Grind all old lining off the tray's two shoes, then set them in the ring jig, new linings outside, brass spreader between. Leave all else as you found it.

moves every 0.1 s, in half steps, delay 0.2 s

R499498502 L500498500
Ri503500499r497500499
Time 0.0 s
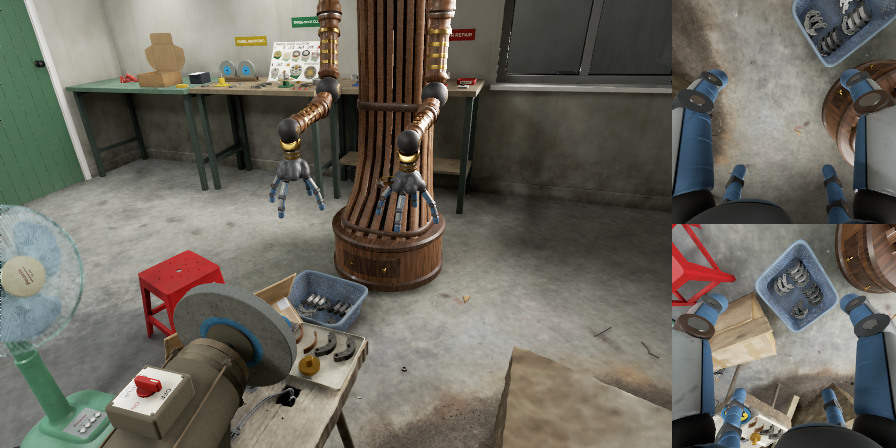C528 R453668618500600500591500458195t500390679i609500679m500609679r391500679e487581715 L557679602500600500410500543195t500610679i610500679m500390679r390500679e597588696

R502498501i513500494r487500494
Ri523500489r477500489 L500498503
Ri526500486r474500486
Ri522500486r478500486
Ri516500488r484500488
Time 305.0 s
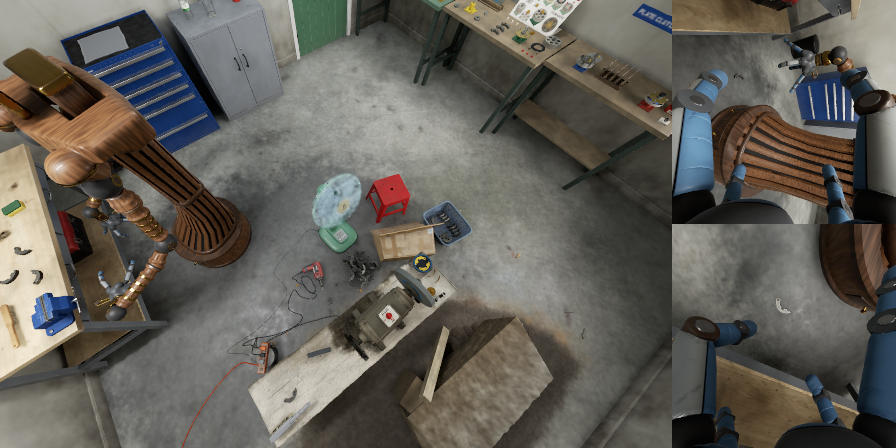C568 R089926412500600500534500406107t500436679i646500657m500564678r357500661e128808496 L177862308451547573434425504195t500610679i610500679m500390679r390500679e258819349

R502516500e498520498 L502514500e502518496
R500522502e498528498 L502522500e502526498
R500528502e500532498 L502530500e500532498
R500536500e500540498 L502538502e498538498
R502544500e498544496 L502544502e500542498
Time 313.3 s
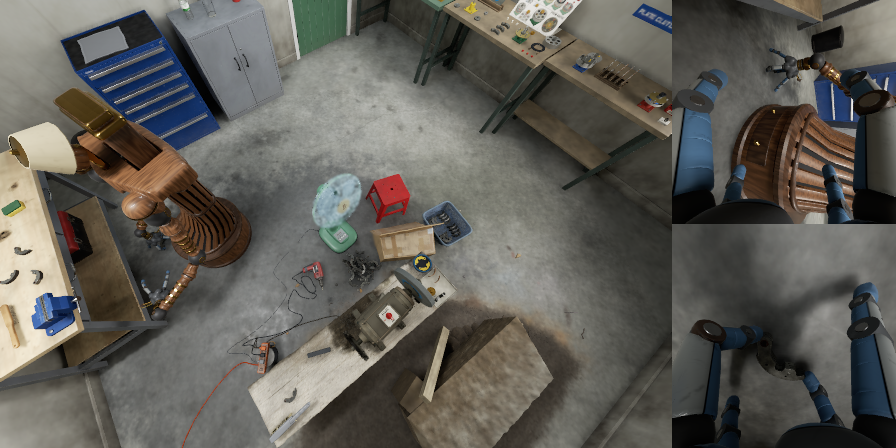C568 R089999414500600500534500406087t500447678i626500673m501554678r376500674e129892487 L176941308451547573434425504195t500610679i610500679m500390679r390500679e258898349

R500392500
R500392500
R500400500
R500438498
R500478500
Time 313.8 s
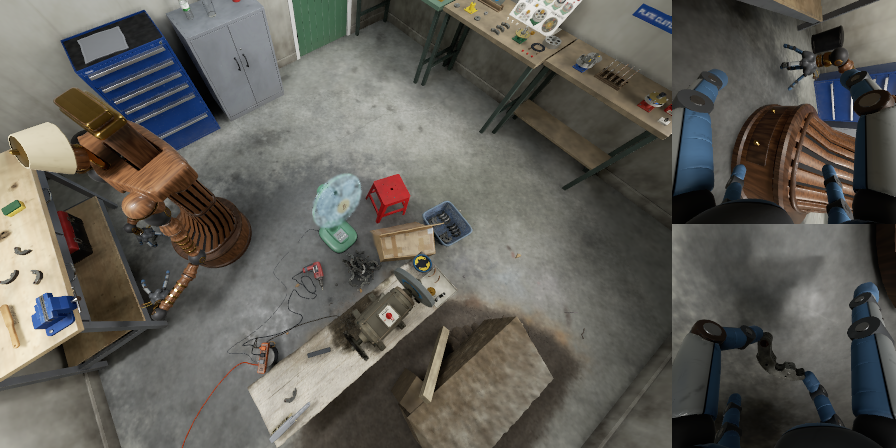C568 R089996414499600500534500406087t500447678i626500673m501554678r379500675e128884502 L177941308451547573434425504195t500610679i610500679m500390679r390500679e258898349

hold
hold
R500496500e492496499
R500490500e492492499 L502492500
R500482500e496484500 L500484500e500486498
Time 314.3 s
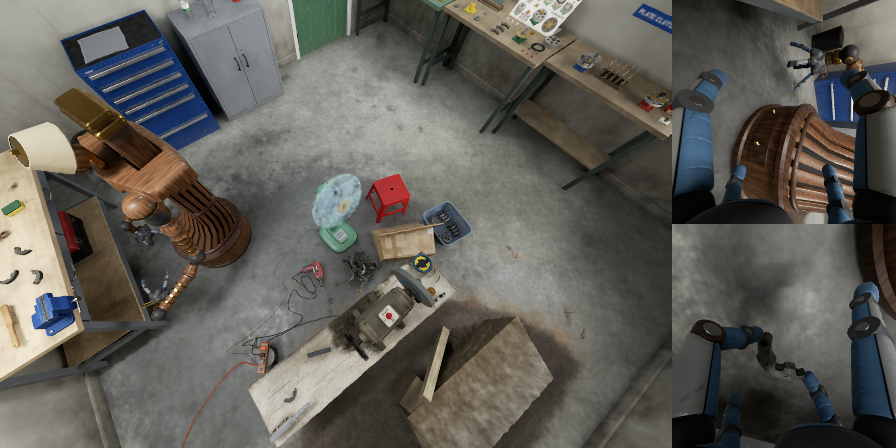C568 R089994414500600500534500406087t500447678i626500673m501554678r379500675e127884502 L176941308451547573434425504195t500610679i610500679m500390679r390500679e258898349

R500474500e500478498 L500476500e500476498
R500468500e500470498 L502468500e500468498
R500462500e500464498 L502462500e500462500
R502454500e500458500 L500456502e500460500
R502448500e500456502 L500448502e500458500
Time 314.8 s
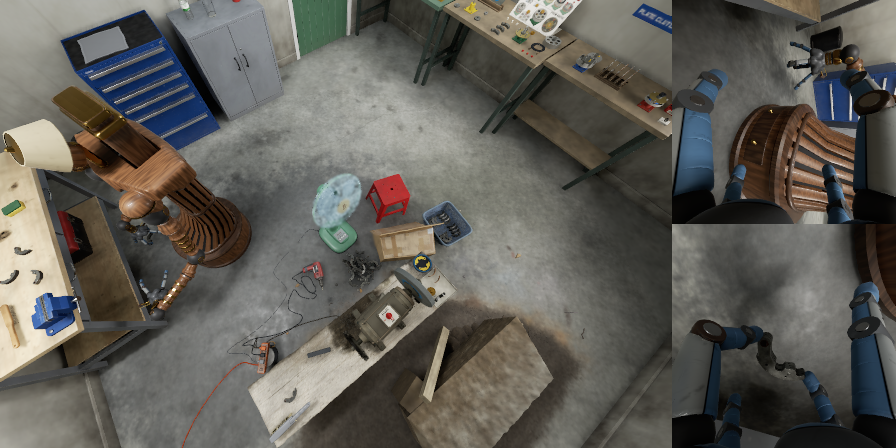C568 R089988414500600500534500406087t500447678i626500673m501554678r379500675e127877502 L177935308451547573434425504195t500610679i610500679m500390679r390500679e258891349

R500448500e498456502 L502448500e500458498
R500454502e498458500 L502454500e500458498
R500458502m498459483e500460498 L502460500e500458498
R500458500e500460498 L500460500e500458498
R500456500e500460498 L500458500e500458498
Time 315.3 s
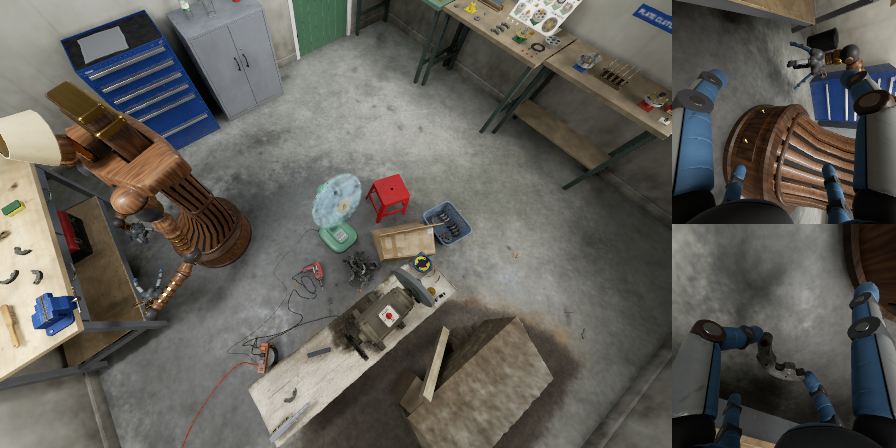C568 R089975414500600500534500406087t500447678i626500673m501554678r379500675e127865503 L177922308451547573434425504195t500610679i610500679m500390679r390500679e258880349

R502456500e500460500 L502456500e500458498
R502458500m501459483e500460498 L502458500e500458498
R500458500e498460498 L502458502e500458498
R500458500e498460498 L500460502e500458498
R500454502e500458500 L500458500e500458498
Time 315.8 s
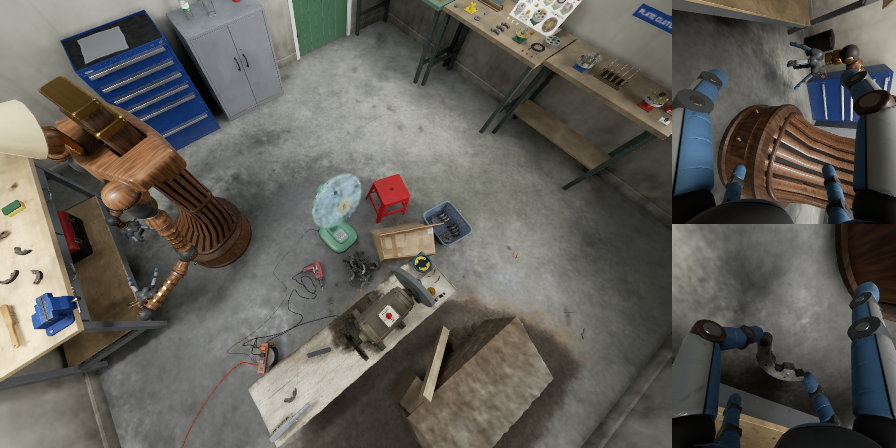C568 R089964414500600500534500406087t500447678i626500673m499554678r379500675e127854503 L176911308451547573434425504195t500610679i610500679m500390679r390500679e258868349

R502456502e500458500 L502458500e500458498
R502458500e500460498 L502458500e500458498
R500456500e500460498 L502458500e500458498
R500456500e498460498 L502458500e500458498
R500458500e498460498 L502460500e500458498
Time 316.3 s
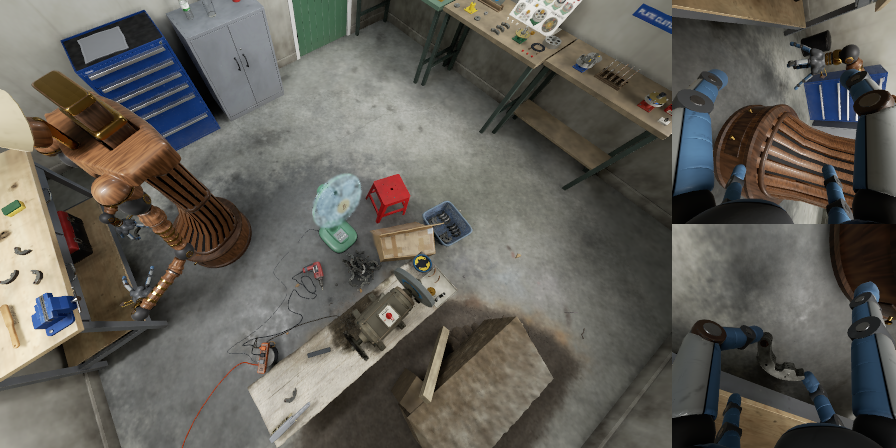C568 R089952414500600500534500406087t500447678i626500673m500554678r379500675e127842503 L176900308451547573434425504195t500610679i610500679m500390679r390500679e258857349

R502458500e500460498 L500458502e500458498
R502454500e500458500 L500454502e500458498
R502456500e500460498 L502458500e500458498
R500458500e500460498 L502460500e498458498
R500458500e498460498 L502458500e498458498
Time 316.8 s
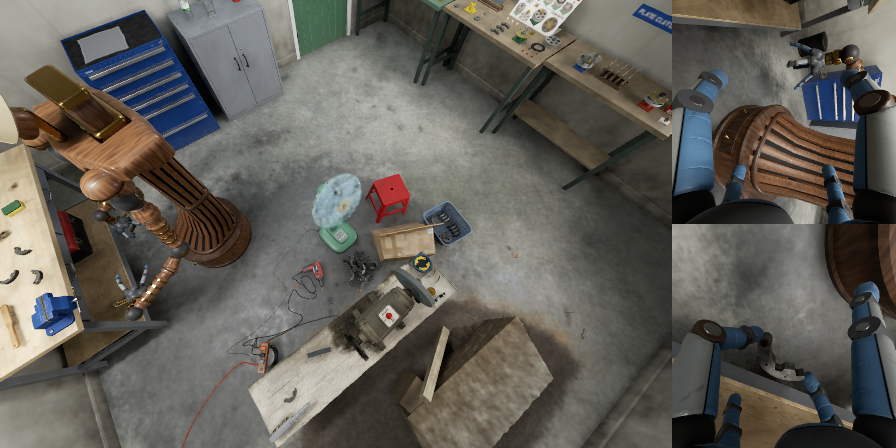C568 R089941414500600500534500406087t500447678i626500673m500554678r379500675e127831503 L176888308451547573434425504195t500610679i610500679m500390679r390500679e258846349

R500458502e498460498 L502458500e500458498
R502456502e500460500 L502458500e500458498
R502454500e500460500 L500456502e500458498
R500456500m501458483e498460498 L500458502e500458498
R500458500e498460498 L502460500e500458498
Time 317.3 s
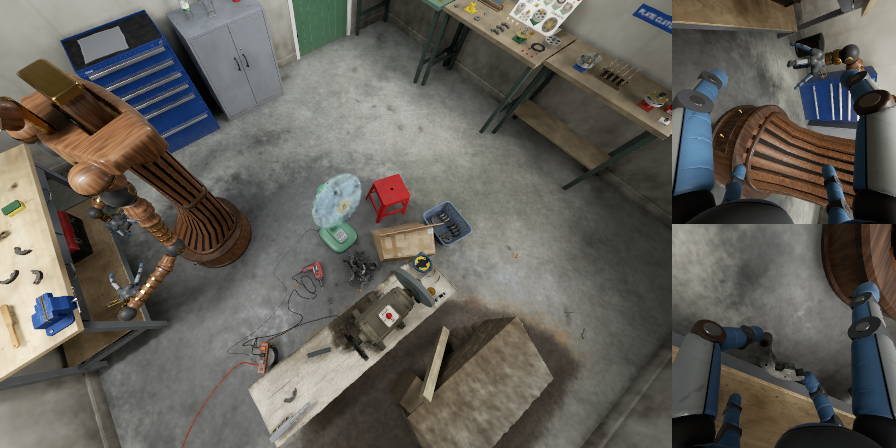C568 R089928414500600500534500406087t500447678i626500673m500554678r379500675e127820503 L176876308451547573434425504195t500610679i610500679m500390679r390500679e258835349

R502458500e500460498 L502458500e500458498
R502458500e500460498 L502458500e500458498
R502460500e500460496 L502462500e500458496
R500468500e501462494 L502470500e500458496
R500476502e498472496 L502478502e500468496
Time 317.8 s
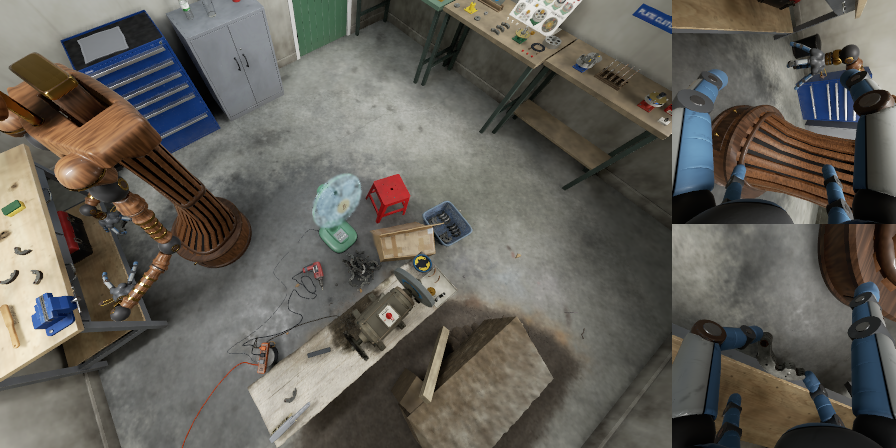C568 R089919414500600500534500406087t500447678i626500673m501554678r379500675e127809503 L176866308451547573434425504195t500610679i610500679m500390679r390500679e258823349

R502484500e498484498 L502486502e500482498
Re500496498 L502492500
hold
hold
R502448520500508500500
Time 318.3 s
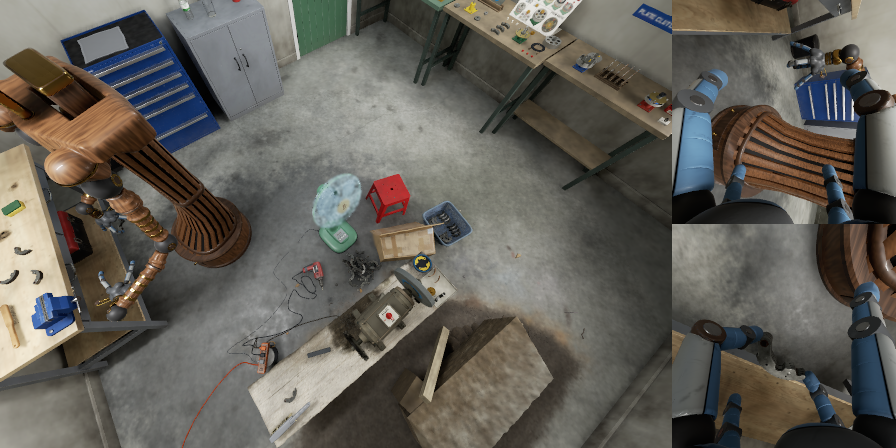C568 R089915414500600500534500406087t500447678i626500673m501554678r379500675e127805502 L177862308451547573434425504195t500610679i610500679m500390679r390500679e258819349

R505400541500518500500
R506382551500522500500
R506384549500522500500
R504384547500522500500e524466552
R506384547500522498500e522466548
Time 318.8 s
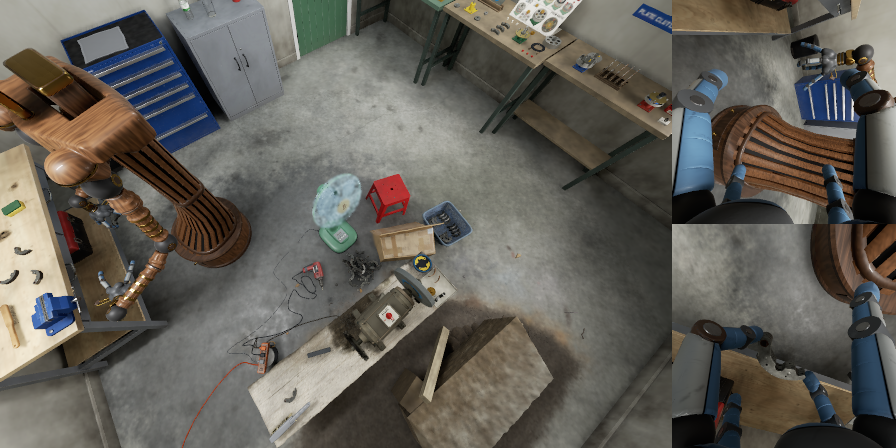C568 R090895422500600500522500402087t500447678i626500673m501554678r379500675e133798515 L177862308451547573434425504195t500610679i610500679m500390679r390500679e258819349

R506384547502522498500e526470542
R504384547502522500500e529472537
R506384549500522500500m498459483e529472533
R506384549500522498500e529476531
R506384547500522498500e526480524
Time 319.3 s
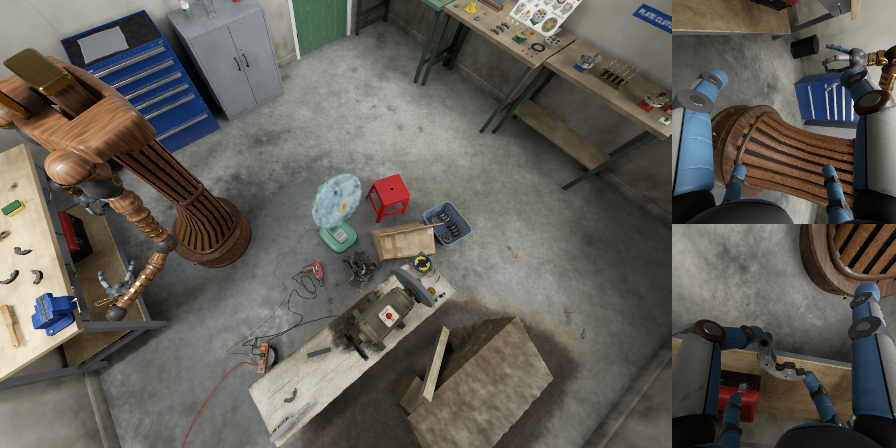C568 R091864434499600500501500400087t500447678i626500673m501554678r379500675e141789527 L176862308451547573434425504195t500610679i610500679m500390679r390500679e258819349

R504392545502522500500
R504432528502514500500
R503476510
Rm501459483
hold
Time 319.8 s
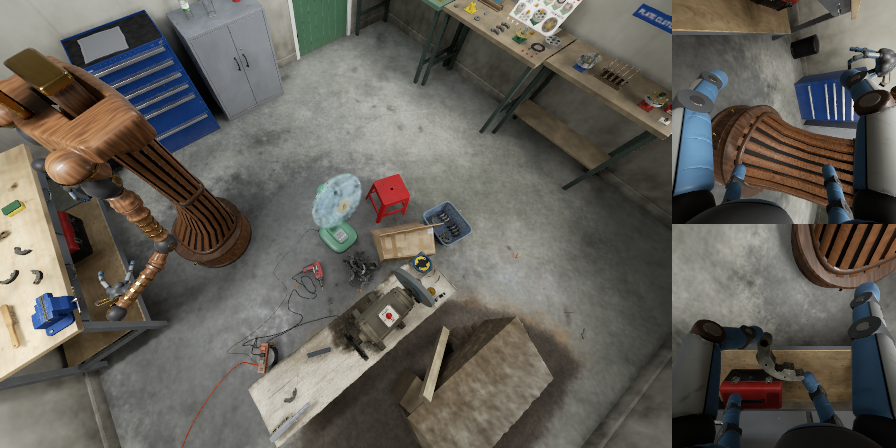C568 R092840444500600499485499401087t500447678i626500673m499554678r379500675e147785532 L177862308451547573434425504195t500610679i610500679m500390679r390500679e258819349

hold
B496499500
B490498500
B483497500
B476496500
